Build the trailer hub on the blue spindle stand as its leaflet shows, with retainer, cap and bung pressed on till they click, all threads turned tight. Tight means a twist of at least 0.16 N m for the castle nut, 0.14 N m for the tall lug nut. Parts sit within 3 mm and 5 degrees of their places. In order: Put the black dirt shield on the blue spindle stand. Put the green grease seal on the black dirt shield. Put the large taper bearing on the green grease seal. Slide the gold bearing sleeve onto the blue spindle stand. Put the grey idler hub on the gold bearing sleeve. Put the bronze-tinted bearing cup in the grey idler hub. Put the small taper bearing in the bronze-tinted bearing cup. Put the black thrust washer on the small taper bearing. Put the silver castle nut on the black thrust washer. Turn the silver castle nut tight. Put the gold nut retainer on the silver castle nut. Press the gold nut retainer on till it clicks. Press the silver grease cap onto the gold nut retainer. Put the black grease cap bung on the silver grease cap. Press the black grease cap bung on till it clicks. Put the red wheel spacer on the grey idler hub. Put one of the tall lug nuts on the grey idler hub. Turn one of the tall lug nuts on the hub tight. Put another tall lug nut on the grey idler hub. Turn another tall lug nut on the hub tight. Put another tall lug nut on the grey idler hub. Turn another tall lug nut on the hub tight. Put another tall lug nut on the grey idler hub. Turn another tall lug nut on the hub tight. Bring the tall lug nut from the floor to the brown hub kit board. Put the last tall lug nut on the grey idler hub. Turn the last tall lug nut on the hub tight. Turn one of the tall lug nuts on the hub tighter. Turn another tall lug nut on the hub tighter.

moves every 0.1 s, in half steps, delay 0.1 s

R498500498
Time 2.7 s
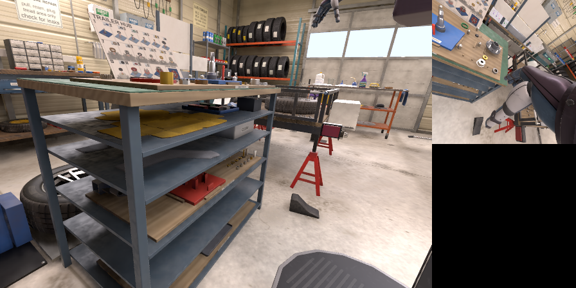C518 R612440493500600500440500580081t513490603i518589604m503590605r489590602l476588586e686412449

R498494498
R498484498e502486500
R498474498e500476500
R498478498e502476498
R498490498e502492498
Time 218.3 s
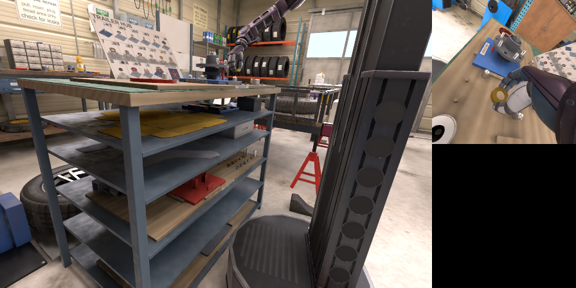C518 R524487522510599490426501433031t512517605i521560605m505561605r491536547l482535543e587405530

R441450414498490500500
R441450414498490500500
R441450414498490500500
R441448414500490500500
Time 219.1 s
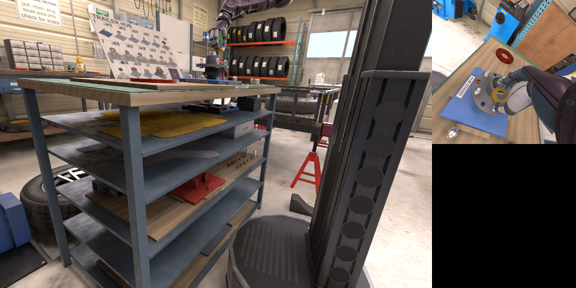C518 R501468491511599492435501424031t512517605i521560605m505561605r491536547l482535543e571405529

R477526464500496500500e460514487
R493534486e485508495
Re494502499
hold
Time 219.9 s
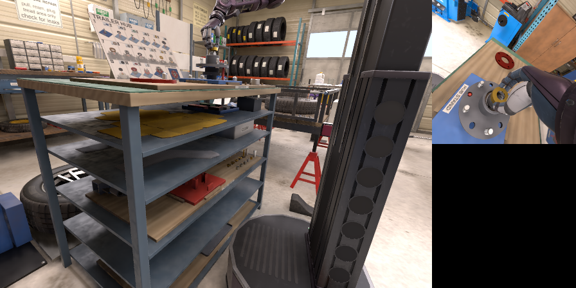C518 R496470483511599492438501422030t513517604i521560605m505561605r491536547l482535543e562407527

R500508500
R500516498
R500516498
R500510498
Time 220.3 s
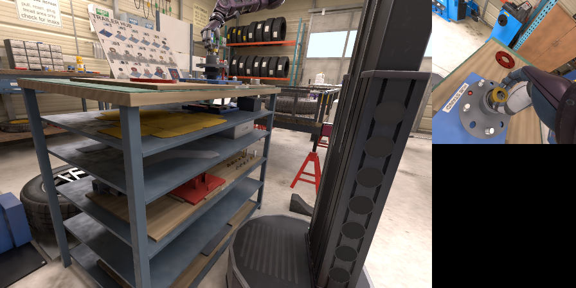C518 R496472483511599492438501422030t513517604i521560605m505561605r491536547l482535542e562407527

hold
hold
hold
Rt501508499i499496499m500496499
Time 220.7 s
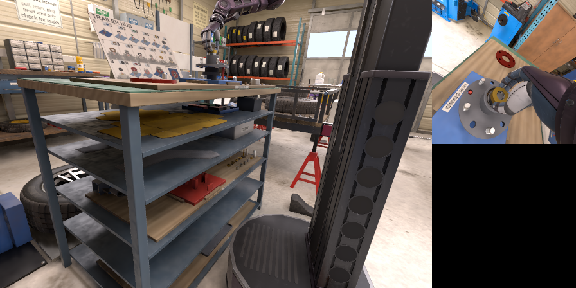C518 R496473483511599492438501422030t513518604i521560605m505561605r491536547l482535542e562408527

Rt501500500i500499500m500499500
Rt500498500i500502500m500502500
Rt500496500i500504500m500504500
Rt500494500i500507500m500507500r500500501l500500501
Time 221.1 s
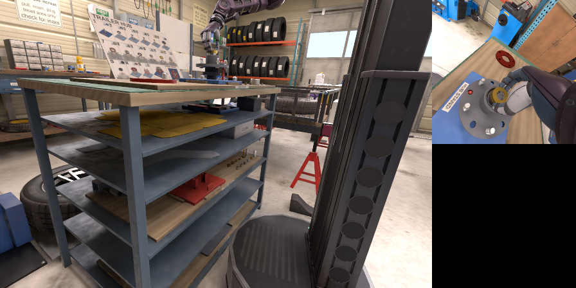C518 R496473483511599492438501422034t513515605i521562605m505562606r491536547l482535542e562408527

Rt500495500r500497503l501499504
Rt500498500i500503500m500503500r500499505l500499503
Ri499500500r500499503l501498503
Rr500500502l500499504
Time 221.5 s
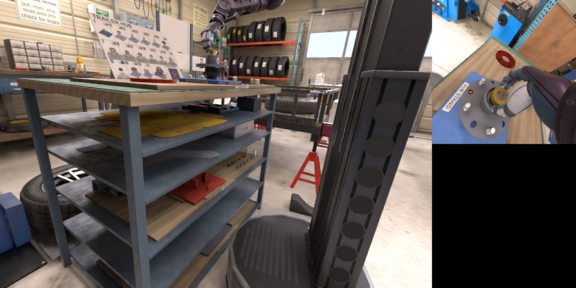C518 R496473483511599492438501422045t513511605i521568605m505568606r492534551l482534546e562408527

Rr500500502
hold
Rr500500502
Rr500500502l501500501
R501498496502500502500
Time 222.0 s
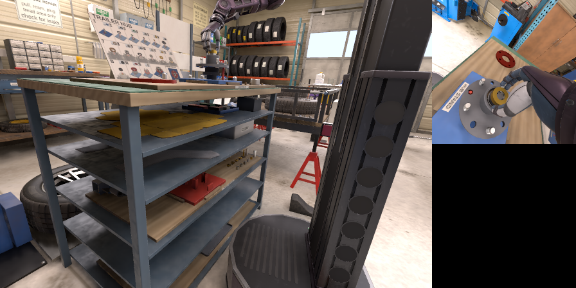C518 R496473483511599492438501422044t513511605i520568606m505568606r492534554l482533549e562408527

R501488496509500514500
R501478496515500524500r500500501
R503480495514500519500
hold
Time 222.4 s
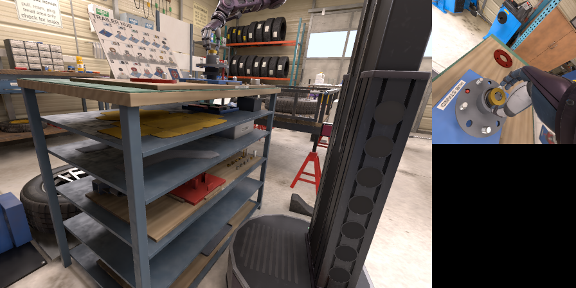C518 R495471483502600498438499422044t513511605i520568606m505568606r492534555l482533550e564407528

R501498496502500502500
Rt500506500i500494500m501493500
Rt500512500i500488500m501487500
Rt500512500i500488500m500488500
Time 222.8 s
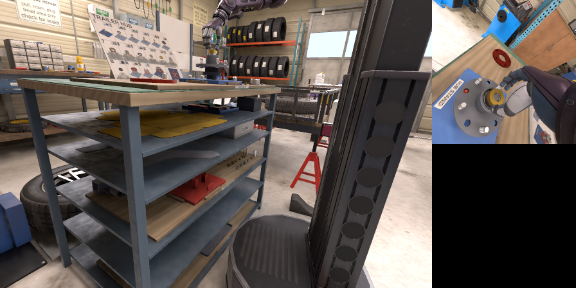C518 R495470483499600500438499422038t513514605i520564606m505564606r492534556l482533550e566406528

Rt500503499i500498499m500498499
Rt500507498i500496499m500496498r500500498l500500498
Rt500501500i500498500m500498500r500500499l500501500
Rt500505500i500495500m500495500r500500499l500500499
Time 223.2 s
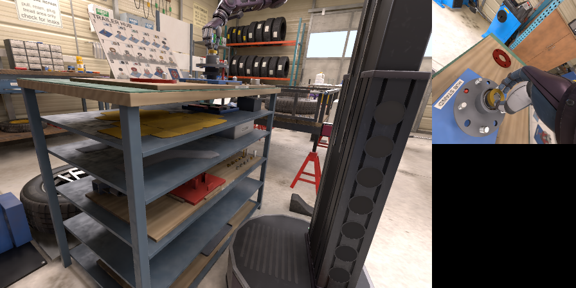C518 R495470483499600500438499422019t513524604i520556605m506556605r492534555l482533549e566406528

Rt500504499m500497499r500500498l500500498
R500500498t500500501i501500500m499500500r500500501l500500501
R500508498t500498501i500501501m500502501
R500516498i500502500
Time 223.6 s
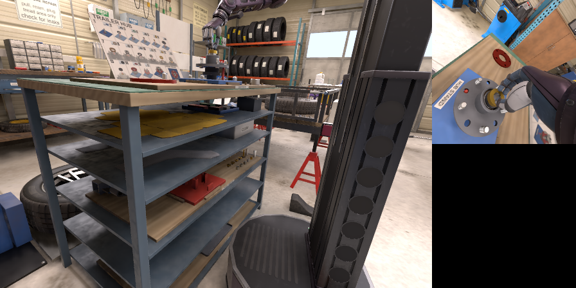C518 R495470483499600500438499422015t513526604i520553605m505553605r492534554l482533549e566406528

R501522496
R500526498i500501500
R500526498
R502522498t500501500
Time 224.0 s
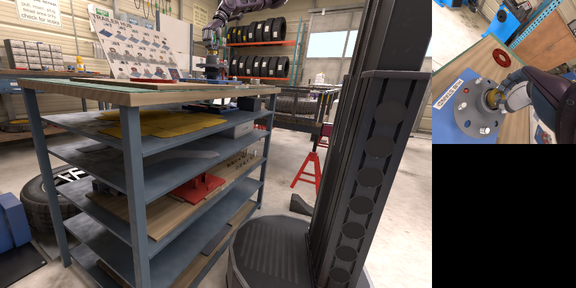C518 R495471483498600500438499422017t513524604i520553605m505554605r492534555l482533550e565407528

R502508498
R502496500t500494500i500509501m500508500
R500492498t500486500i500517500m500516500
Rt501483500i500518500m500514500
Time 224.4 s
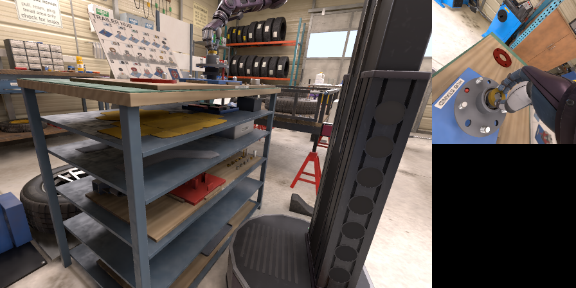C518 R495471483500600500438500422024t512522604i520558606m505558605r492534555l482533550e565406528

Rt500492500i500507500m500506500
Rt500499500i500499500
Ri500496500m500498500
R500502498
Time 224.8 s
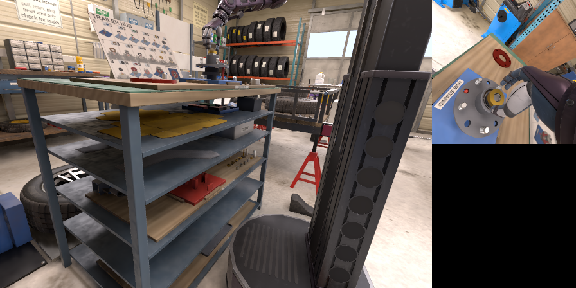C518 R495471483499600500438499422045t513511604i520568606m505568605r492534555l482533550e566406528

R500514498
R500526498
R500524498
hold
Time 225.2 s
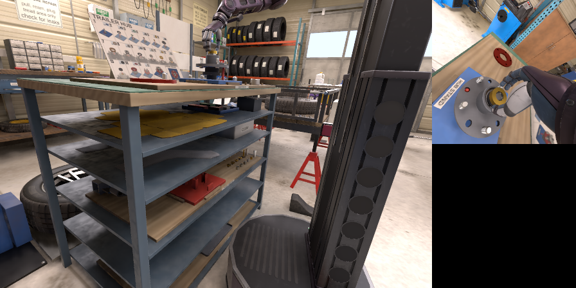C518 R495474483499600499438499422042t513512604i520567605m505567605r492534555l482533550e565407528

hold
Rt500505500i500495500m500495500
hold
Ri500495500m500496500
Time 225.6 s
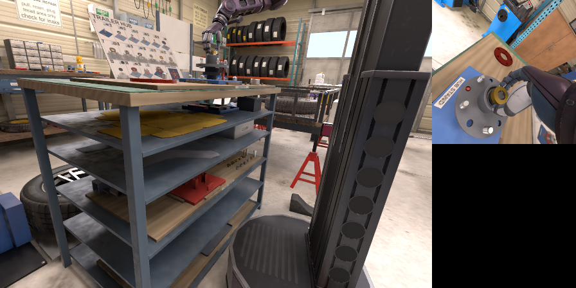C518 R495474483499600500438499422038t513514605i520564606m505564605r492534555l482533550e565408527

Ri500499500
Rt500507499i500497499m500497499r500500498l500500498
hold
Rt500508499i500496499m500496499r500500497l501500498
R501496496l501500498
R501494496r500500498
R500490498r500500498l500500498
